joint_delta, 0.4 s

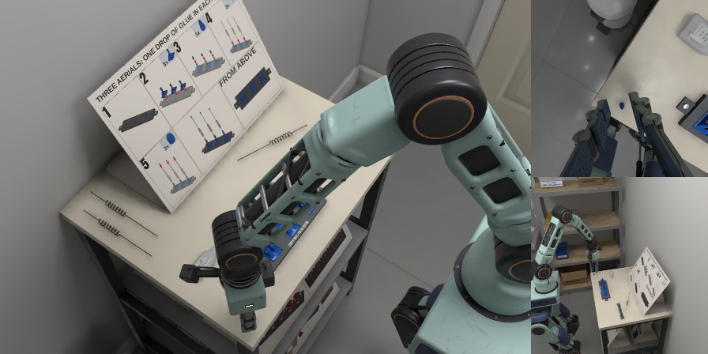R joints -27 30 12 117 -10 34 -3, 368 256 47, -1 0 -100, 75 -66 0, 31. Torso joints 389. Base. Camera 111 557 1084, 32 -45 -83, -82 -57 0

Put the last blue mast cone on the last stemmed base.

R496520491520491460506489 B500500500
